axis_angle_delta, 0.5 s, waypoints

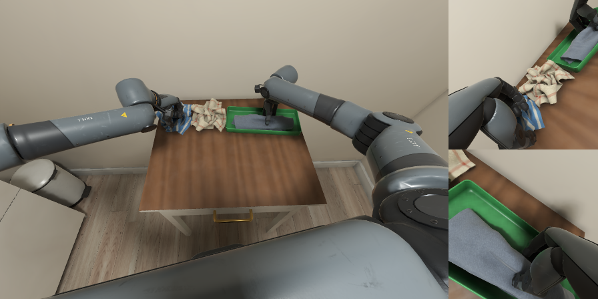R 624 -327 828, -43 15 -89, 85 -28 -46, 14, tips 17 29 124, 25 60 125, 6 58 125, -13 54 122. L 623 62 929, 1 0 -100, -86 51 -1, 36, tips 16 -21 124, 26 -73 124, 6 -73 125, -15 -73 121. Base. Head -13 56. Camera 119 -16 1438, 54 -12 -83, -22 -98 0

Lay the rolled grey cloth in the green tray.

right position: 0.1 0.0 0.2; gripper: 1.9; thumb: 0.0 -0.1 0.0; index: 0.1 0.5 0.0; middle: 0.0 0.8 0.0; ring: -0.1 1.1 -0.1
left position: 0.0 0.0 0.0; gripper: 3.6; thumb: 0.0 0.0 0.0; index: 0.0 0.0 0.0; middle: 0.0 0.0 0.0; ring: 0.0 0.0 0.0
base: 0.0 0.0 0.0
